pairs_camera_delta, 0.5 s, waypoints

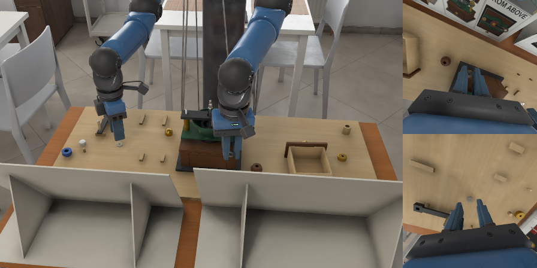R -240 -7 1167, 0 78 63, 42 57 -71, 33. L 74 47 1025, 0 78 63, -99 7 -9, 16. Base. Camera 787, 0 -78 -63

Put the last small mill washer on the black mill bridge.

R: position x=+0 y=+10 z=+8 rotation rx=-0.2 ry=+0.0 rz=+0.0 | L: position x=+5 y=-55 z=-10 rotation rx=-0.2 ry=-27.9 rz=-22.9 grip=-16 | base forward=+0 left=+0 turn_left=+0.0
